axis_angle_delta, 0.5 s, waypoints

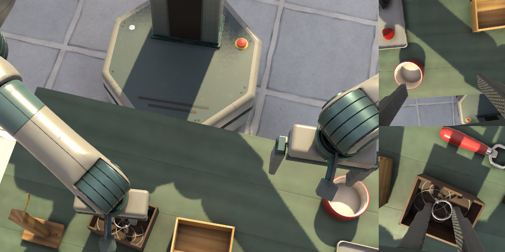R 704 7 43, 0 0 -100, 6 -100 0, 38. L 595 354 201, 0 0 -100, 0 -100 0, 128. Camera 890 183 1138, -35 -6 -94, -17 99 0

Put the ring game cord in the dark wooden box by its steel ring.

right position: 0.0 0.0 -1.5; rotation: -0.05 0.99 0.13 0.1; gripper: 2.9
left position: 0.0 0.0 0.0
